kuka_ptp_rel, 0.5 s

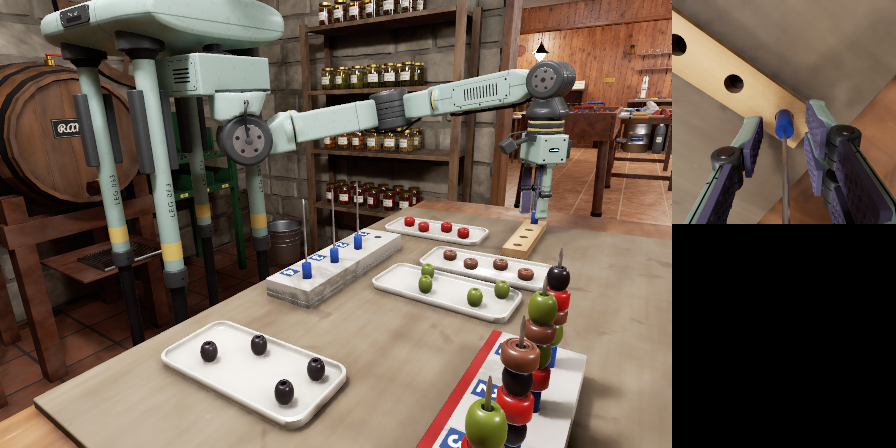R joints -58 97 84 69 85 98 132, 800 247 63, 0 0 -100, -59 81 1, 32. Torso joints 609. Base. Camera 942 -661 291, -55 78 -29, 82 57 -3

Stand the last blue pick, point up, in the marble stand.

PTP_REL {A1 -0.03, A2 0.05, A3 -0.03, A4 0.00, A5 -0.03, A6 0.05, A7 0.02}
GRIP(9.0)
